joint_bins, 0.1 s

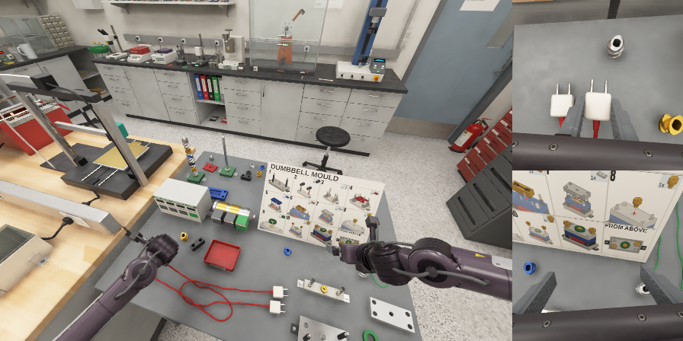R joints 37 93 -79 133 -21 -42 -70, 386 -328 151, 54 -7 -84, -13 -99 0, 110. L joints 1 39 -31 102 2 -82 -88, 462 323 55, 30 46 -84, 84 -54 0, 32. Torso joints 880. Base. Camera 137 -8 756, 73 -7 -68, -10 -100 0

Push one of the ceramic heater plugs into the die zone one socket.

128 128 128 128 128 128 128 255 126 128 133 140 120 126 120 0 128 128 128 128
